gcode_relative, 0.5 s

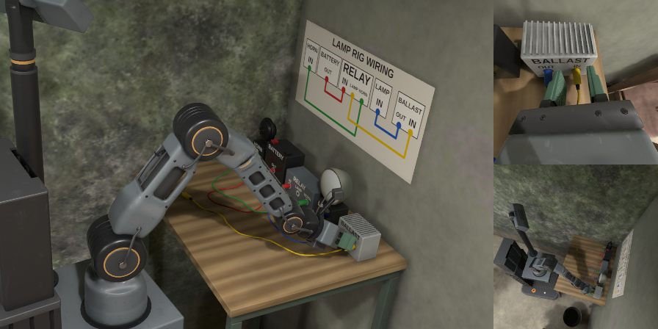R 616 -143 56, 84 -26 -48, -13 -95 28, 36. Base. Camera -415 -1026 951, 54 69 -47, 81 -57 10

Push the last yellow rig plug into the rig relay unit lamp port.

G91 G1 X-59.6 Y82.4 Z33.3 A-3.0 B11.1 C12.3 S36.1
